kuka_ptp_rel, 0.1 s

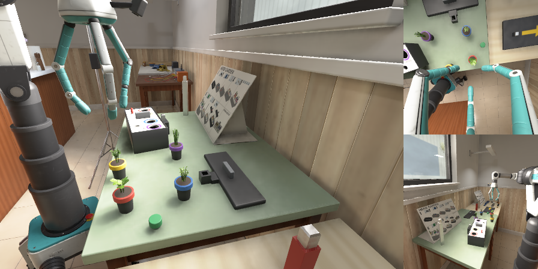R joints 90 126 -87 121 -88 93 -35, 178 -526 250, 0 0 -100, -87 -49 0, 64, tips 0 -39 200, 33 19 199, -33 19 199. Torso joints 430. Base. Camera 109 -932 362, 54 74 -41, 81 -59 1

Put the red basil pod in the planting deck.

PTP_REL {A1 -0.01, A2 -0.04, A3 0.14, A4 0.23, A5 0.01, A6 0.10, A7 0.27}
GRIP(64.1)
SET_base({forward 0.0, left -1.1, turn_left 0.00})
